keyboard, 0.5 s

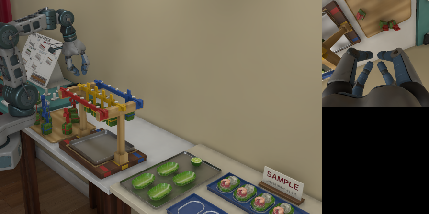R -360 583 1770, 19 97 14, 43 -21 88, 24, tips 0 -21 157, 21 0 157, 0 21 157, -21 0 158. Base. Camera 879, 1 39 92, 100 -3 0

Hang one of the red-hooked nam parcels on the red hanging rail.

> a46 f108 w45 k8 e5 j11
